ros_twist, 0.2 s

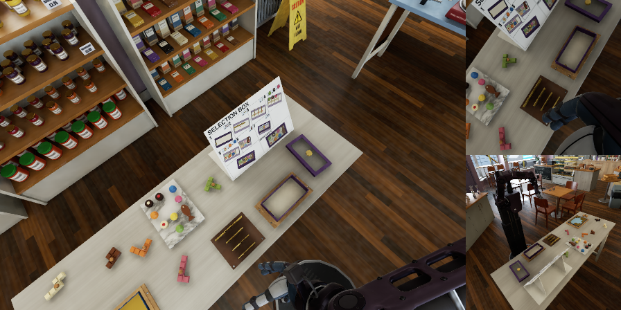R 433 126 521, 45 71 -55, 12 -66 -74, 81, tips 13 -11 103, 20 89 104, 6 90 105, -9 34 56, -18 33 50. Base. Camera 472 106 1008, 34 -27 -90, -72 -69 -6

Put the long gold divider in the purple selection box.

twist: {linear: {x: 0.102, y: 0.043, z: -0.108}, angular: {x: 2.05, y: 1.85, z: -1.67}}
gripper: {position: 0.081}
thumb: {thumb_x: 0.000, thumb_y: 0.000, thumb_z: 0.000}
index: {index_x: 0.000, index_y: 0.000, index_z: 0.000}
middle: {middle_x: 0.000, middle_y: 0.000, middle_z: 0.000}
ring: {ring_x: 0.000, ring_y: 0.000, ring_z: 0.000}
little: {little_x: 0.000, little_y: 0.000, little_z: 0.000}
cmd_vel: {linear: {x: 0.000, y: 0.000}, angular: {z: 0.00}}
